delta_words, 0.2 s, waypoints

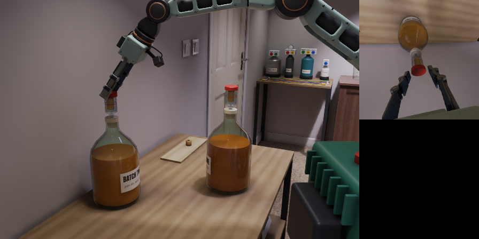R -213 204 990, -56 82 11, -18 1 -98, 57. Base. Camera 579, 0 29 96, 100 1 0

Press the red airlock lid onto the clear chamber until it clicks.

R up 1 tipaway 0 B500500500
